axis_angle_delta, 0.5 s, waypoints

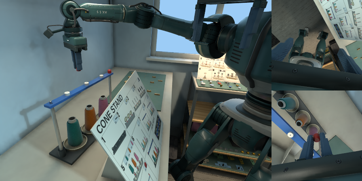R 587 -444 1106, -1 -2 -100, 20 -98 2, 17. L 353 -8 1257, 0 0 -100, 0 -100 0, 110. Base. Camera 712 215 1295, -48 -77 -42, -85 52 3

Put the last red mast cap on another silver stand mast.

right position: 0.0 -0.1 0.0; rotation: 0.73 -0.67 -0.16 0.1; gripper: 0.0
left position: -0.1 -0.1 0.0; rotation: 0.92 -0.27 -0.26 0.1
base: 1.5 2.4 3.8
